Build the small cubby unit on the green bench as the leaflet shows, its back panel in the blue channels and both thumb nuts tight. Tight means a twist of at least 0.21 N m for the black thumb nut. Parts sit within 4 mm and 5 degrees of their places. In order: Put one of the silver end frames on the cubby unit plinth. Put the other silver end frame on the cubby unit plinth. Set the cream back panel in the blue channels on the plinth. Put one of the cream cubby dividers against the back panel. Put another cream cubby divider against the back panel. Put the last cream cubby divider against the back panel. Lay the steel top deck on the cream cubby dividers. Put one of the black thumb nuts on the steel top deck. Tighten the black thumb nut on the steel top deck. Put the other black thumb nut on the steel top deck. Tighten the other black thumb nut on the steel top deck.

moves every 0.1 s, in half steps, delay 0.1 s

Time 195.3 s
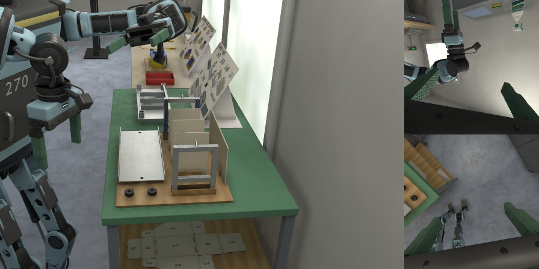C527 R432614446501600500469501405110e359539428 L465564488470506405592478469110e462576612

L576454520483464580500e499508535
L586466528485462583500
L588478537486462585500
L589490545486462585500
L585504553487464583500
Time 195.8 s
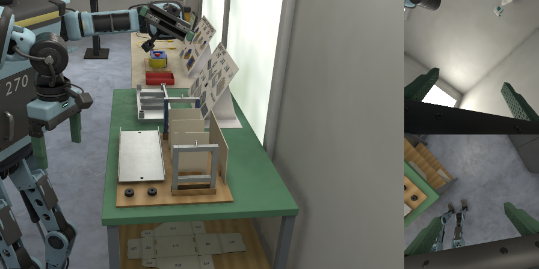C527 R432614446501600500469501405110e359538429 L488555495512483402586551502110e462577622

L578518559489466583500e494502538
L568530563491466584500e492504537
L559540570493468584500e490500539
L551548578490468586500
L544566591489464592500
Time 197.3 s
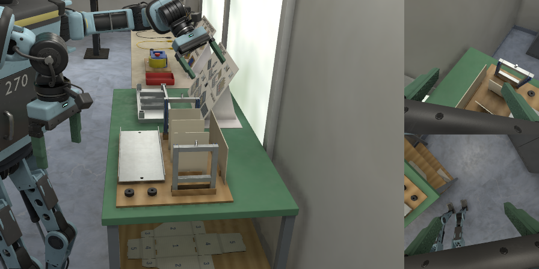C527 R432614446501600500469501405110e359538429 L512607571556573460424525441110e449585659

L471556582495448542500
L468548577496450540500
L466544575497452536500
L467540569497456532500
L466534562500458529500
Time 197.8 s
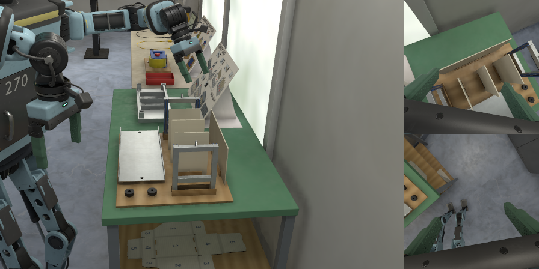C527 R432614446501600500469501405110e359538429 L504621593540590480456499410110e443587668

L465530558503460525500
L464526554503464523500
L465522548502466521500e485510515
L471518543502468519500
L474516537505474517500
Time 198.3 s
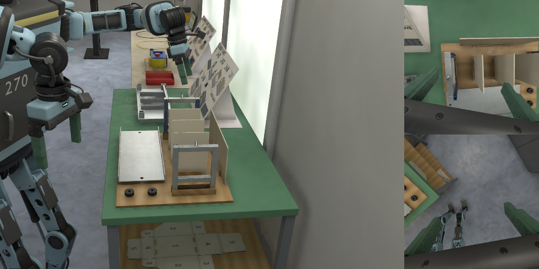C527 R432614446501600500469501405110e359538429 L494628608524597493492495400110e438588673

L477510532503478513500
L478508526504480511500
L481506523504484509500
L486506518503488507500
L492504511501492504500
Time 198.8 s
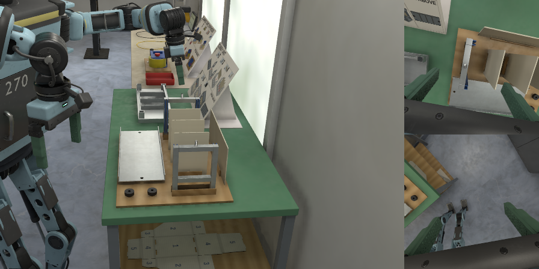C527 R432613446501600500469501405110e359538429 L488630616514599501512499401110e435589676

L495502505
L498502502500498500500
L500500500
hold
hold
L504524503502500502460
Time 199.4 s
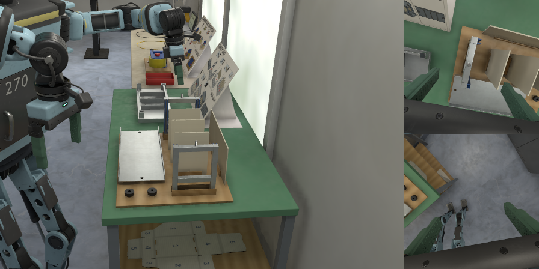C527 R432614446501600500469500405110e359538429 L487631617513599501515500401110e434589677

L509548506502500502460
L513566507502500502460
L513576507502500502460
L511580506502500500465
L509576506502500500500
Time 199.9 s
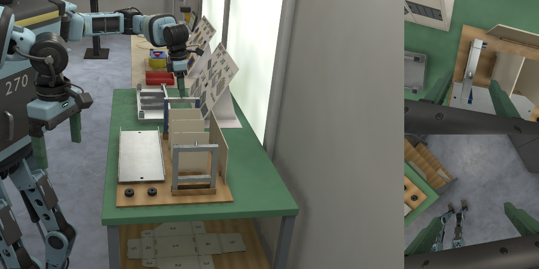C527 R432614446501600500469500405110e359538429 L490646619510599503515501401057e434593676

L507562504
L504546501
L500524500
hold
hold
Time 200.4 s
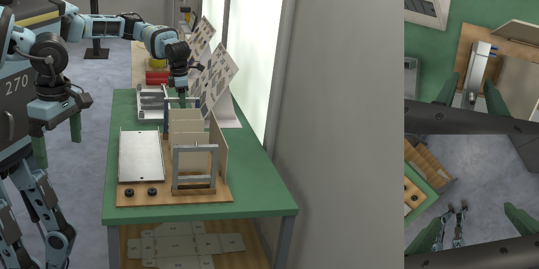C527 R432613446501600500469500405110e359538429 L491659619510599504515502401044e435597675

L500500500500502500464
hold
hold
hold
hold
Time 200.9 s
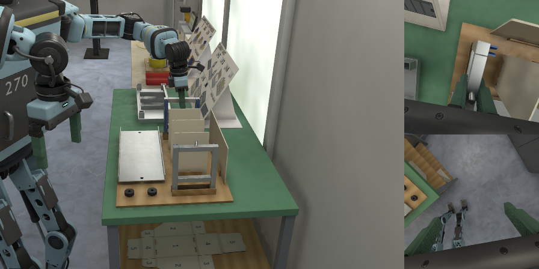C527 R432614446501600500469500405110e359538429 L491659619510599504514502401016e435597675

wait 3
L500476500
L500452502
L499438506
L493434513
L484440536
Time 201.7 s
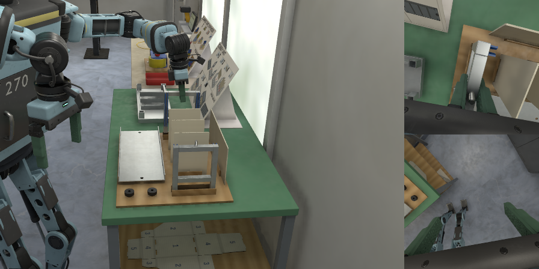C527 R432613446501600500469500405110e359538429 L491651620510599504514502401016e434595676

L476452558
L467466579
L461476588
L460486594
L460492594
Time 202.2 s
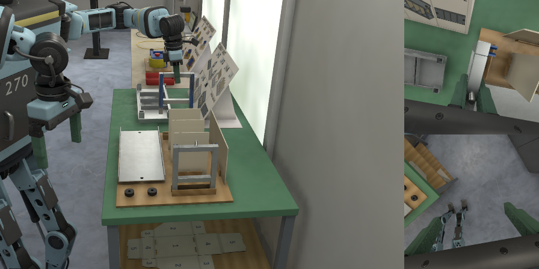C527 R432613446501600500469501405110e359538429 L484639637510599503514502401016e421589686

L459496596
L461500596502498500500
L461502596e422486520
L461504596500498502500
L463504597
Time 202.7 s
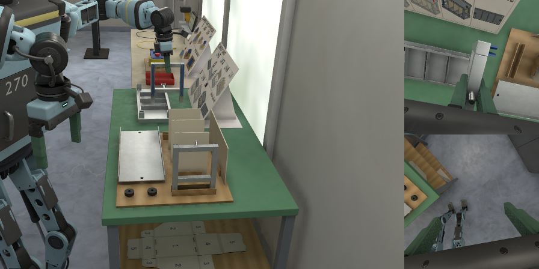C527 R432613446501600500469501405110e359538429 L473639663510599503515502401016e398583695

L463504597
L465502597
L465502597e453496502
L467502597
L467504597502498500500
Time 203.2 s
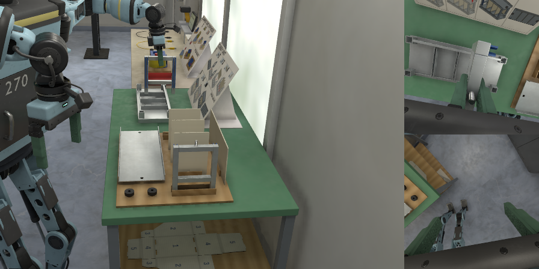C527 R432614446501600500469501405110e359538429 L464640690509600502516500401016e382580697

L467504597
L469504598
L469504598
L467504597e494512501
L470504594e502512500
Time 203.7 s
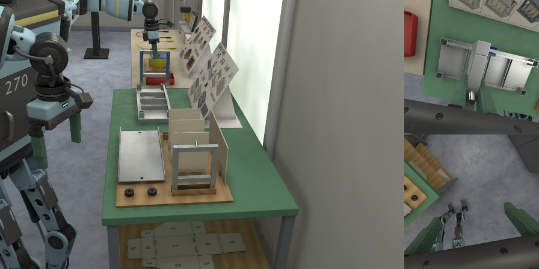C527 R432614446501600500469501405110e359538429 L455642717509600502516500401016e376579697

L473504588
L477502569
L484500546
L493500523
hold
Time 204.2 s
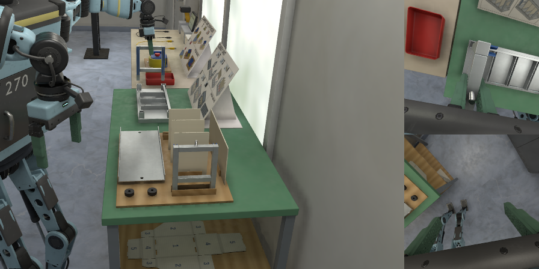C527 R432613446501600500469500405110e359538429 L449643738509600501516500401016e378581697

hold
hold
hold
L502506500
L504516499
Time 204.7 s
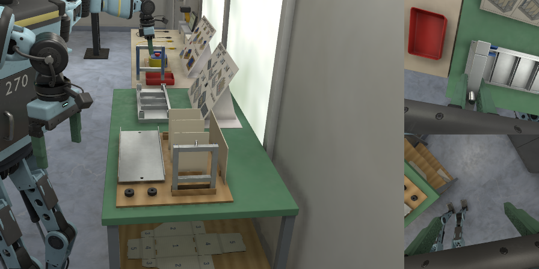C527 R432613446501600500469500405110e359538429 L449643739509600502516500401016e378581697

L506520499
L504520499
L502516498498502500500
L500514498
L500518500
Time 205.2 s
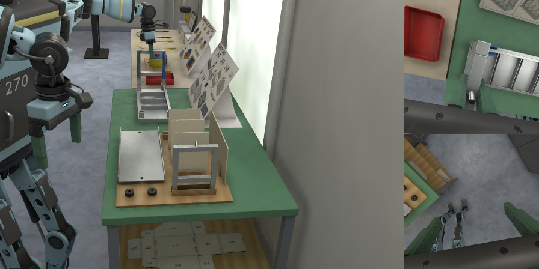C527 R432614446501600500469500405110e359538429 L450649738509600501516499401016e380582697

L500524500
L498528498500500500500
L498526500
L500514500
hold
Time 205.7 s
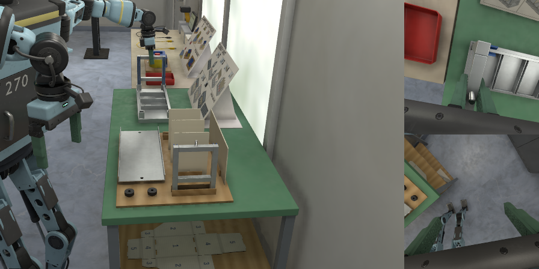C527 R432614446501600500469500405110e359538429 L450656738510600501516499401016e381584697

hold
L500500500500500500523
hold
hold
hold
